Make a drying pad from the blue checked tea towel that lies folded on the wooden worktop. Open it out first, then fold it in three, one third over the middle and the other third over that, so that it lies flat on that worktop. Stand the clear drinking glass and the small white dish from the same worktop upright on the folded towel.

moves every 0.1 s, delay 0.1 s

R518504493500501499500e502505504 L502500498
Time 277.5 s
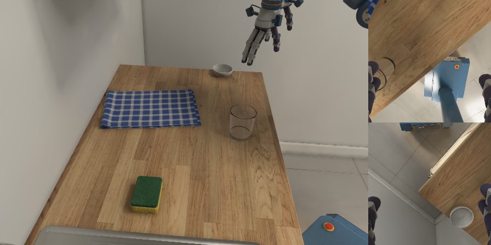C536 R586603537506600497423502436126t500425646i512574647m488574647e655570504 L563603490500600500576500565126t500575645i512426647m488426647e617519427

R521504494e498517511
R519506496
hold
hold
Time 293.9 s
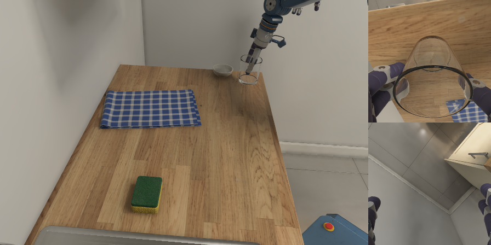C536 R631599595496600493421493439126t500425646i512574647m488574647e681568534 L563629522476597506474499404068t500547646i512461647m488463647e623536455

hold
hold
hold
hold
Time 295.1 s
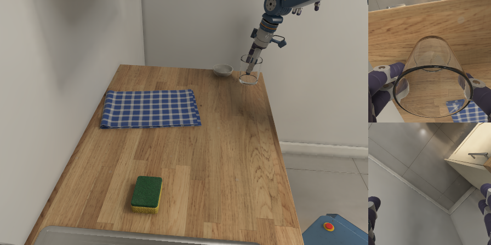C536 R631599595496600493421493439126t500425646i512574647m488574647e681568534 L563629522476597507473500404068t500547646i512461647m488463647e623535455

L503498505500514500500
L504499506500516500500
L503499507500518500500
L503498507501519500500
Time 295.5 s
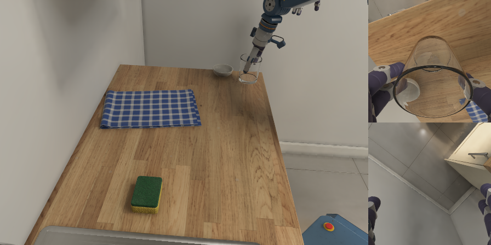C536 R631599595496600493421493439126t500425646i512574647m488574647e681568534 L563629525478597511454499411068t500547646i512461647m488463647e622536455

L503498507501519500500
L504498507500520500500
L504498507500519500500
L503498507500519499500
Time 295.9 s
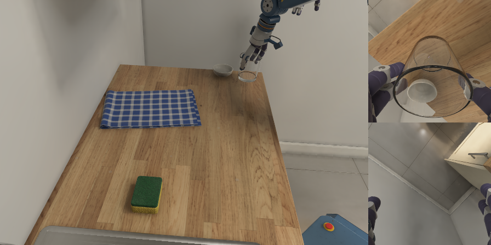C536 R631599595496600493421493439126t500425646i512574647m488574647e681568534 L563629528482597517432499427068t500547646i512461647m488463647e621537455

L503498508501519499500
L505499509501520500500
L507499513500519500500
L510499517500519500500
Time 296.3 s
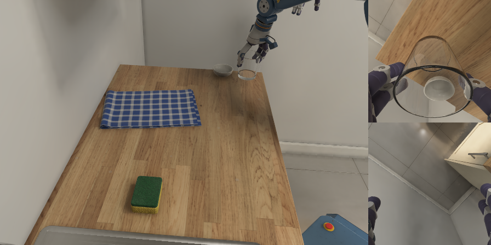C536 R631599595496600493421493439126t500425646i512574647m488574647e681568534 L564629533487597521415500448068t500547646i512461647m488463647e618538455

L512500520500520500500
L512502520501519500500
L511509518501517500500
L510517515501514500500
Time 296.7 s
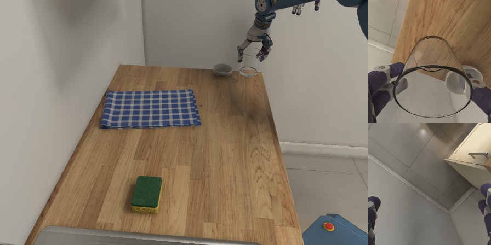C536 R631599595496600493421493439126t500425646i512574647m488574647e681568534 L567631542493597524404500473068t500547646i512461647m488463647e616544459

L507520507500508500500
L504519501
L503511498501501500500
hold
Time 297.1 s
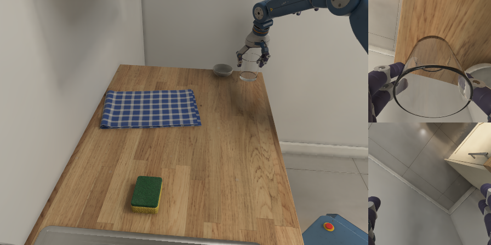C536 R631599595496600493421493439126t500425646i512574647m488574647e681569534 L569639546496597524402500483068t500547646i512461647m488463647e614550463

hold
hold
L503500498t500488500i500510499m500509499
Lt500496500i500503500m500503500
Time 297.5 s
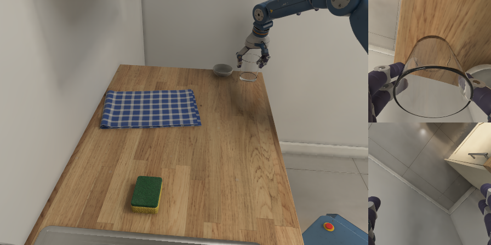C536 R631599595496600493421493439126t500425646i512574647m488574647e681568534 L569639546496597524401500483068t500547646i512461646m488463646e614551463

Lt500501500i500499500m500499500
Lt500503500i500497500m500497500
Lt500505500i500495500m500495500
Lt500513500i500484500m500481500
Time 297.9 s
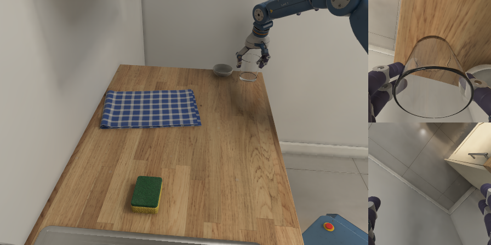C536 R631599595496600493421493439126t500425646i512574647m488574647e681569534 L569639545496597524402500483073t500550646i512459647m488461647e614551463

Lt500509500i500486500m500484500
Lt500502500i500491500m500489500
hold
hold
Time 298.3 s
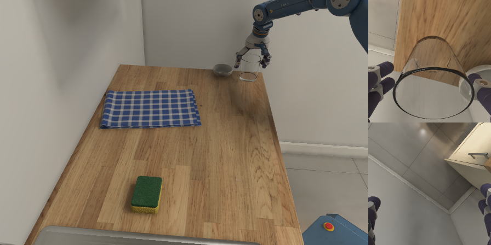C536 R631599595496600493421493439126t500425646i512574647m488574647e681568534 L569640545496597524402500483096t500558646i512445647m488445647e614551463

hold
hold
hold
hold
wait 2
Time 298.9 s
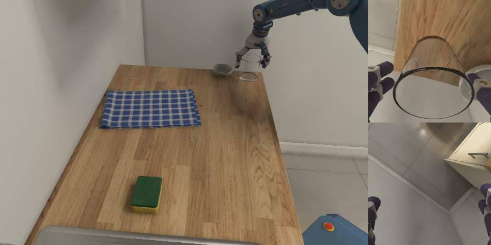C536 R631599595496600493421493439126t500425646i512574647m488574647e681568534 L569639545496597524402500483094t500556646i512445647m488445647e614551463

hold
L503484496i500499500
L502469492500500500500
L496458485500497499500
L489459478500493498500
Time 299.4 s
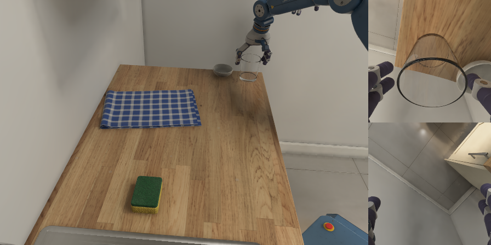C536 R631599595496600493421493439126t500425646i512574647m488574647e681568534 L569634545496597524402500482094t500556646i512445647m488445647e615547462

L476472472499488498500
L466489468498484498500
L461500467497482499500
L463504469496482501500
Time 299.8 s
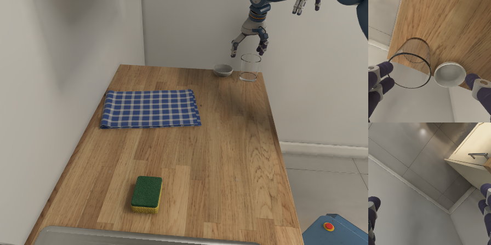C536 R632599595496600493421493439126t500425646i512574647m488574647e681568534 L559622534494597523406502467094t500556646i512445647m488445647e610541454

L464507469496482502500
L464510468498481502500
L463512468500481500500
L461513466501481499500
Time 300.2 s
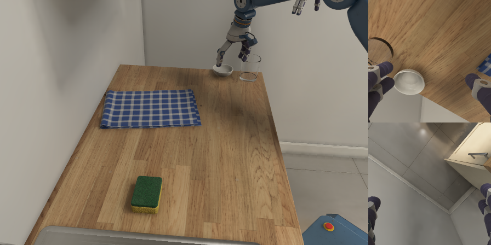C536 R631599595496600493421493439126t500425646i512574647m488574647e681569534 L543625522489598516417500444094t500556646i512445647m488445647e601541449

L460512466501481498500
L461509466502481498500
L461508465502481498500
L461507465502482499500
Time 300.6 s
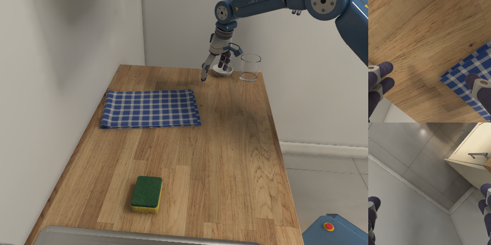C536 R631599595496600493421493439126t500425646i512574647m488574647e681569534 L526631509488598515436504423094t500556646i512445647m488445647e590545441

L461507464501481500500
L462507465499481502500
L464507467498482505500
L467507469497482508500
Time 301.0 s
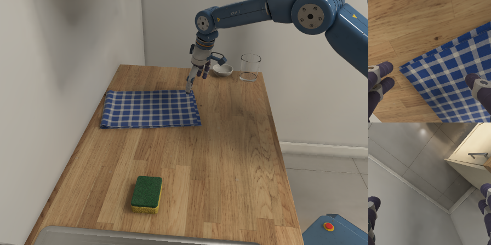C536 R631599595496600493421493439126t500425646i512574647m488574647e681569534 L509634495485598513458506409094t500556646i512445647m488445647e580550434

L468506469498482509500
L469505470500483508500
L473506472501486505500
L480506476501489502500
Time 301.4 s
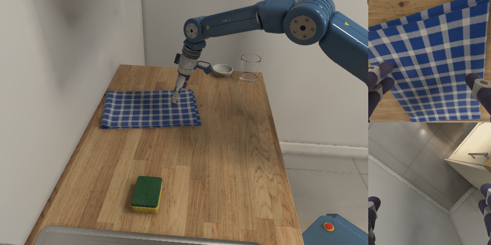C536 R631599595496600493421493439126t500425646i512574647m488574647e681569534 L494637484473596507482502402094t500556646i512445647m488445647e575555431

L490503484501493500500
L499500491
hold
hold
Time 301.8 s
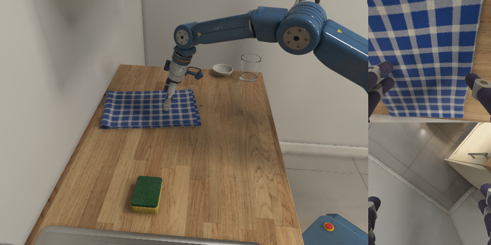C536 R631599595496600493421493439126t500425646i512574647m488574647e681569534 L487639478472596505492503400094t500556646i512445647m488445647e572559429

hold
hold
L508512502
L511523509
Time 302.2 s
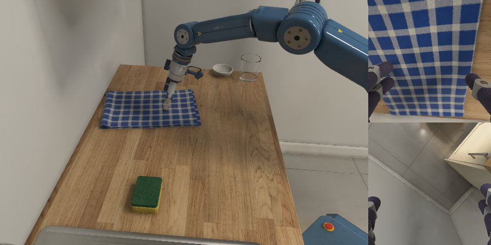C536 R631599595496600493421493439126t500425646i512574647m488574647e681569534 L487638478472596505492503400094t500556646i512445647m488445647e573559429

L513530512499500499500
L512528510
L510523504
L509517497
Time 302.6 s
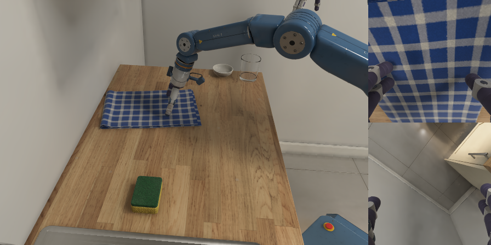C536 R631599595496600493421493439126t500425646i512574647m488574647e681569534 L489648485472596505491503400094t500556646i512445647m488445647e573566435

L509510493499499499500
hold
hold
L509509492
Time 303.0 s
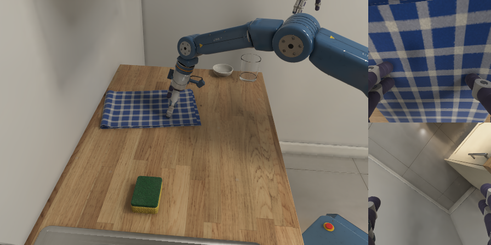C536 R632599595496600494421493439126t500425646i512574647m488574647e681569534 L489651486471596506492504400095t500556646i512445647m488445647e573568436

hold
hold
L517508494498496499500
L525506497499491500500
